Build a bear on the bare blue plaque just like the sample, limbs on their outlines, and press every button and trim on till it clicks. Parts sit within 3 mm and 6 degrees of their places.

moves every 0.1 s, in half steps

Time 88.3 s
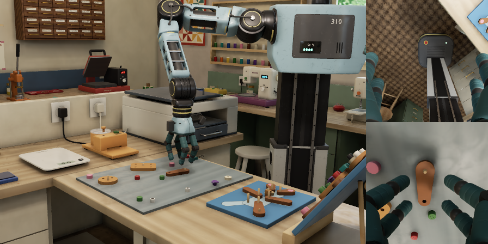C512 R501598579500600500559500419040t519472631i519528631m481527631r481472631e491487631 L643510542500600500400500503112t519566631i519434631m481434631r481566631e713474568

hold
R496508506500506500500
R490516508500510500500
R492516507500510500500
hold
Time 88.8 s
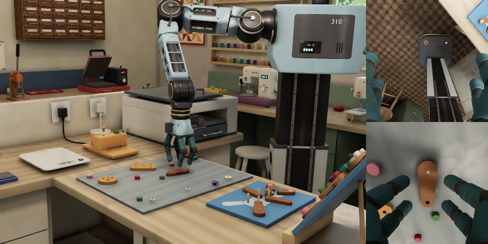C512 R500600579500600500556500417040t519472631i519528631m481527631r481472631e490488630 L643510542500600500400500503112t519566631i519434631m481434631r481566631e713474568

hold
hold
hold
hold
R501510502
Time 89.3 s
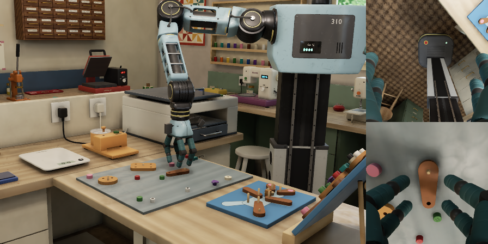C512 R500600580500600500555500416040t519472631i519528631m481527631r481472631e490488630 L643510542500600500400500503112t519566631i519434631m481434631r481566631e713474568

R502520499
R502532499
R502536499
R502532499
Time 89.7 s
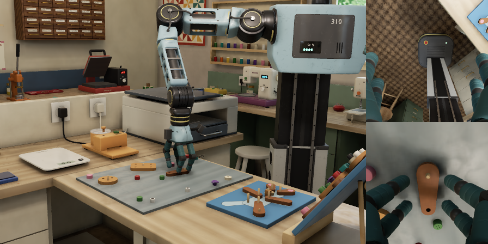C512 R500605579500600500555500416040t519472631i519528631m481527631r481472631e490492628 L643510542500600500400500503112t519566631i519434631m481434631r481566631e713474568

R502524499
R503514501
hold
hold
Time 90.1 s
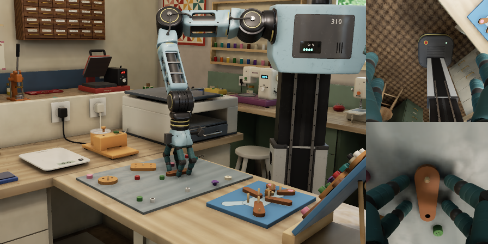C512 R500608579500600500555500416040t519472631i519528631m481527631r481472631e490494627 L643510542500600500400500503112t519566631i519434631m481434631r481566631e713474568

R503500501
hold
Rm500501500
Rt500506500i500494500m500494500r500506500
Rt500502500i500498500m500498500r500502500
R501498502t500504499i500492498m500492498r500508498
Rt500507498i500487497m500486497r500513497
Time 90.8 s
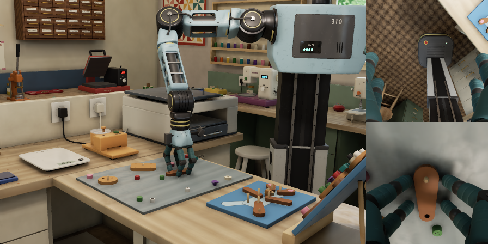C512 R500608579500600500555500416033t519476631i519525631m481525631r481476631e490494627 L643510542500600500400500503112t519566631i519434631m481434631r481566631e713474568

Ri500488497m500487497r500512497
Rt500507499i500491498m500490498r500509498
Ri500492498m500493498
hold
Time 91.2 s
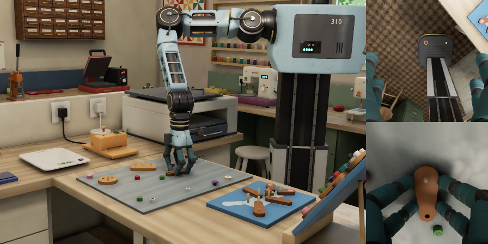C512 R500608579500600500555500416025t519479630i519520630m481518630r481481630e490494627 L643510542500600500400500503112t519566631i519434631m481434631r481566631e713474568

Ri500491498
hold
hold
R503478501500498500500
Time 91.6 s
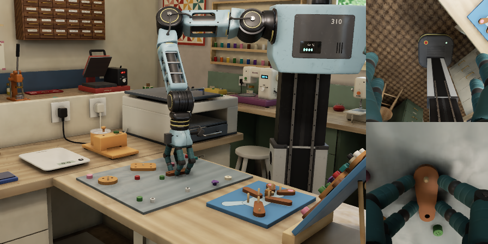C512 R500608579500600500555500416025t519479630i519520630m481518630r481481630e490494627 L643510542500600500400500503112t519566631i519434631m481434631r481566631e713474568

R506454498500494500500
R514432485500476500500
R525424468500454500500
R536434451500432500500
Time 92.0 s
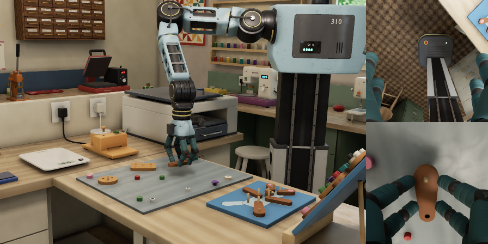C512 R502598576500600500566500425025t519479631i519520630m481518630r481481630e490490629 L643510542500600500400500503112t519566631i519434631m481434631r481566631e713474568

R542450440500418500500
R546468433500410500500
R547480430500406500500
R547488430500406500500
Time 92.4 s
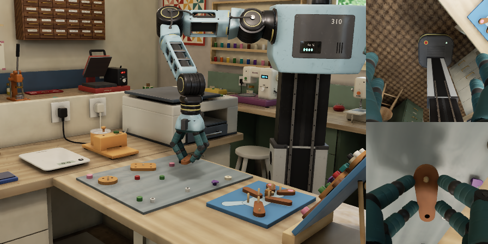C512 R509593565500600500594500465025t519479631i519520630m481518630r481481630e490494626 L643510542500600500400500503112t519566631i519434631m481434631r481566631e713474568

R547492430499404498500
R548496432498404501500
R548496432498404501500
R548498432498406501500
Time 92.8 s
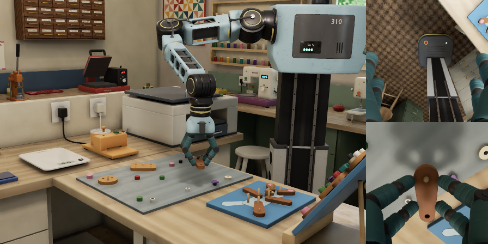C512 R516592554500600500599500517025t519479631i519520630m481518630r481481630e491503620 L643510542500600500400500503112t519566631i519434631m481434631r481566631e713474568

R546498433500406500500
R548500432500406500500
R546500433498404501500
R548500432498404501500
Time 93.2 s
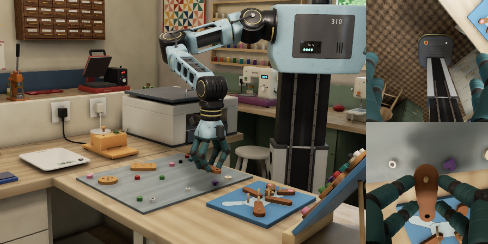C512 R523593542500600500577500564025t519479631i519520630m481518630r481481630e494513611 L643510542500600500400500503112t519566631i519434631m481434631r481566631e713474568

R546500433498404501500
R548500432498404501500
R546502433498406501500
R547504435498406501500
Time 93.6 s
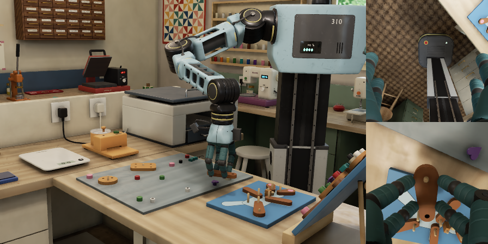C512 R529593531500600500535500594025t519479631i519520630m481518630r481481630e500520602 L643510542500600500400500503112t519566631i519434631m481434631r481566631e713474568

R545506435500410500500
R542510440500418500500
R536514447498430501500
R530518458497448499500
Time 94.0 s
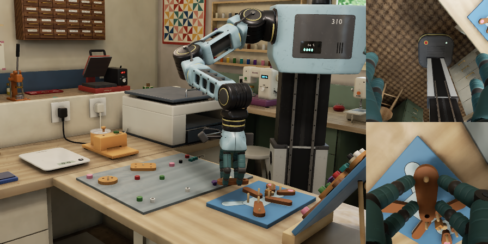C512 R535595521500600501492499600025t519479631i519520630m481518630r481481630e507523592 L643510542500600500400500503112t519566631i519434631m481434631r481566631e713474568

R523520469498466501500
R515514482498482501500
R508508493
hold
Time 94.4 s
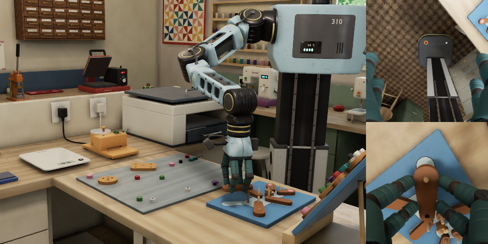C512 R538598518500600500481500598025t519479631i519520630m481518630r481481630e511525588 L643510542500600500400500503112t519566631i519434631m481434631r481566631e713474568

hold
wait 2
R501502502
R500504500
R500506500
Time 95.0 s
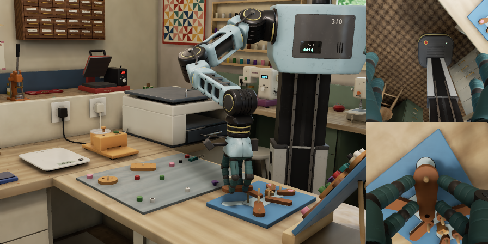C512 R538598518500600500481500598025t519479631i519520630m481518630r481481630e511525588 L643510542500600500400500503112t519566631i519434631m481434631r481566631e713474568

R500508500
R501510502
R501510502
R501512502
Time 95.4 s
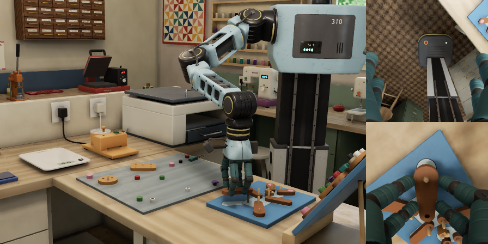C512 R538600518500600500481500598025t519479631i519520630m481518630r481481630e512526588 L643510542500600500400500503112t519566631i519434631m481434631r481566631e713474568

R501512502
R501512504t500506498i500490496
R501512504
R501512504
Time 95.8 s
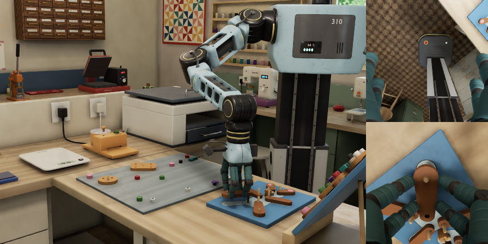C512 R538602518500600500480500598025t519479630i519520630m481518630r481481630e512527588 L643510542500600500400500503112t519566631i519434631m481434631r481566631e713474568

R501512502
R501512502
R501512502
R501512502
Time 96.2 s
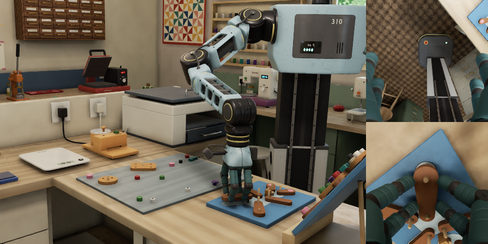C512 R538604518500600500481500598025t519479630i519520630m481518630r481481630e513527587 L643510542500600500400500503112t519566631i519434631m481434631r481566631e713474568

R501512502
R501512502
R501510502
R501508502
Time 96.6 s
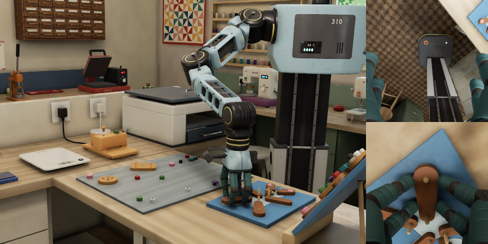C512 R538606518500600500481500598025t519479630i519520630m481518630r481481630e514528587 L643510542500600500400500503112t519566631i519434631m481434631r481566631e713474568

hold
hold
hold
hold
Rt500503499i500495499m500497499r500503499
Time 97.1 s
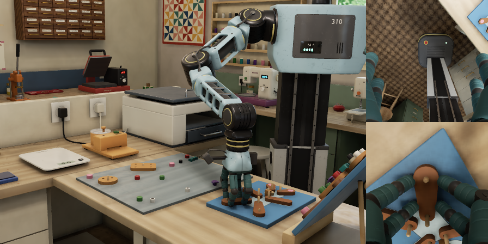C512 R538607518500600500481500598025t519479630i519520630m481518630r481481630e514528587 L643510542500600500400500503112t519566631i519434631m481434631r481566631e713474568

Rt500500501i500500501m500501500r500501500
Rt500499500i500501500r500499500
Rm500501500r500499500
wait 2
R501476504t500494500i500505500m500506500r500494500
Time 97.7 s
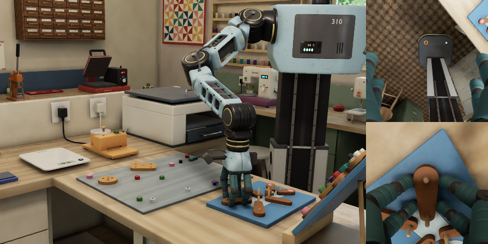C512 R538607518500600500481500598029t519477630i519522630m481520630r481480630e514528587 L643510542500600500400500503112t519566631i519434631m481434631r481566631e713474568

R496454508t500479500i500521500m500520501r500481501
R476432528i500522500m500521501r500480501
R451426554500502500500t500487500i500516500r500484500
R424438584502504499500i500507500r500491500
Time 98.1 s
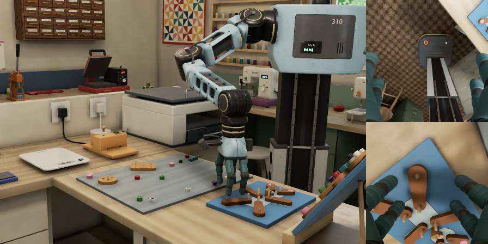C512 R533597522500600499481501598067t519458631i519541630m481539631r481461631e508525591 L643510542500600500400500503112t519566631i519434631m481434631r481566631e713474568

R402454607502506499500m500504500
R391472622502506499500
R384484628502506499500
R385490630502506499500
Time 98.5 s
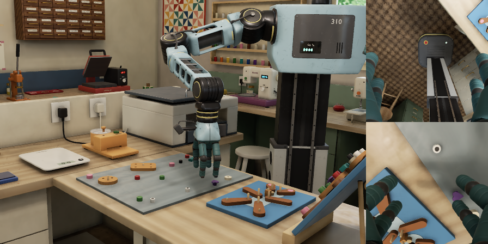C512 R516593541500600499484501599069t519457631i519542631m481542631r481458631e496514608 L643510542500600500400500503112t519566631i519434631m481434631r481566631e713474568

R383496631502506499500
R382498629502506499500
R382498629502506499500
R384500628502508499500
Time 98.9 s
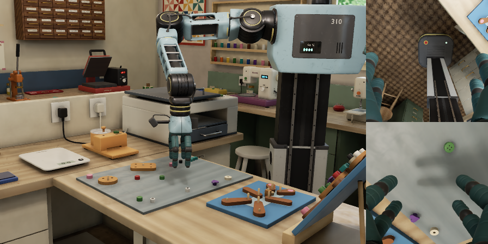C512 R498593561501600500487500599069t519457631i519542631m481542631r481458631e490498624 L643510542500600500400500503112t519566631i519434631m481434631r481566631e713474568

R384502628e502418565
R386506626501508502500
R390512620
R405520608501506502500
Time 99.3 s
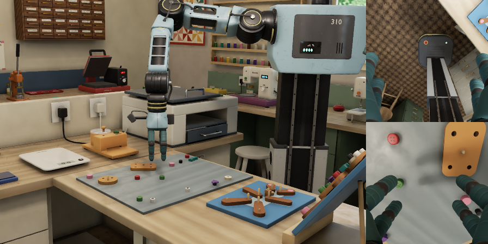C512 R480595580501600500491500600069t519457631i519542631m481542631r481458631e491486633 L643510542500600500400500503112t519566631i519434631m481434631r481566631e713474568

R420528590
R442532565
R462532543
R481522524
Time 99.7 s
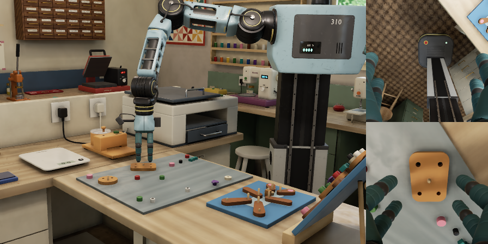C512 R471600591501600500492500600069t519457631i519542631m481542631r481458631e491484634 L643510542500600500400500503112t519566631i519434631m481434631r481566631e713474568

hold
hold
hold
R503500501
hold
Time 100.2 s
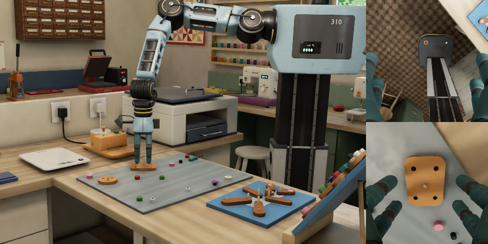C512 R470601592500600500492500600069t519457631i519542631m481542631r481458631e491485634 L643510542500600500400500503112t519566631i519434631m481434631r481566631e713474568

hold
R503510501500502500500
R504520499
R504530499
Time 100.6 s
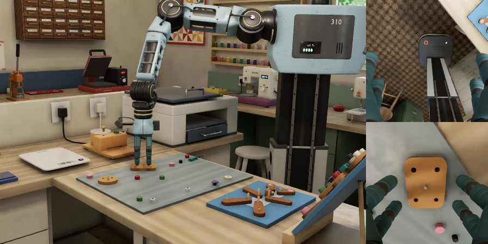C512 R471603591500600500493500600069t519457631i519542631m481542631r481458631e491486633 L643510542500600500400500503112t519566631i519434631m481434631r481566631e713474568

R504536499
R502532499
R502526499
R503514501
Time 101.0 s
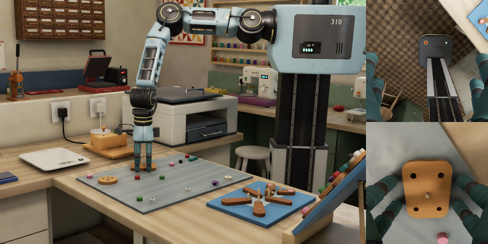C512 R471608591501600500493500600069t519457631i519542631m481542631r481458631e490490631 L643510542500600500400500503112t519566631i519434631m481434631r481566631e713474568

hold
hold
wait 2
Rt500511500i500494500m500495500r500505500
R501498502
